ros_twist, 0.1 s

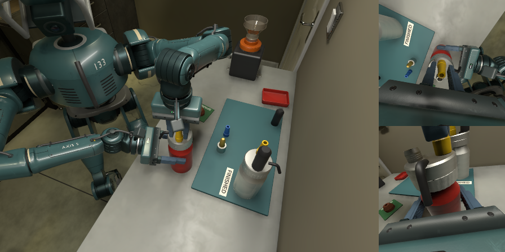R 447 201 939, 43 88 -23, 90 -44 0, 74. L 462 187 1048, 0 0 -100, -59 -81 0, 28. Base. Camera 791 58 1502, -57 28 -77, 44 90 0

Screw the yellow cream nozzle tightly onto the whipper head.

right_twist: {linear: {x: 0.000, y: 0.000, z: 0.000}, angular: {x: 0.00, y: 0.00, z: 0.00}}
right_gripper: {position: 0.063}
left_twist: {linear: {x: 0.008, y: 0.006, z: 0.070}, angular: {x: 0.00, y: 0.00, z: 0.08}}
left_gripper: {position: 0.028}
cmd_vel: {linear: {x: 0.000, y: 0.000}, angular: {z: 0.00}}
